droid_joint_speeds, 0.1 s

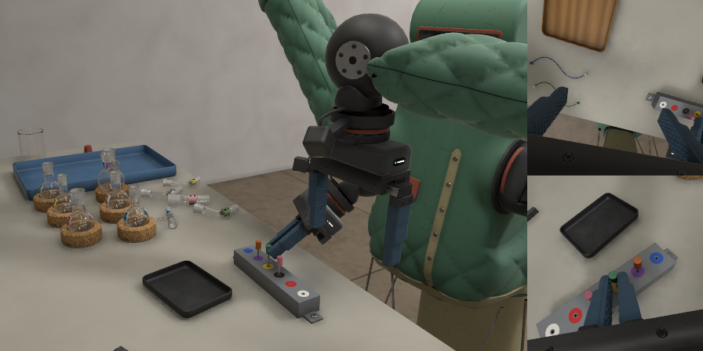R joints 146 6 -128 140 -96 74 -30, 528 -30 65, 64 -36 -67, -48 -88 1, 9. L joints 119 53 -94 120 -65 98 -112, 606 212 212, 0 0 -100, 0 -100 0, 110. Torso joints 466. Camera 1018 577 474, -57 -75 -33, -80 60 2

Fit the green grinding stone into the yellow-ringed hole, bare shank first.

[-0.04, -0.03, -0.01, -0.01, -0.03, 0.00, 0.04, 1.00, 0.00, 0.00, 0.00, 0.00, 0.00, 0.00, 0.00, 0.00, 0.000]
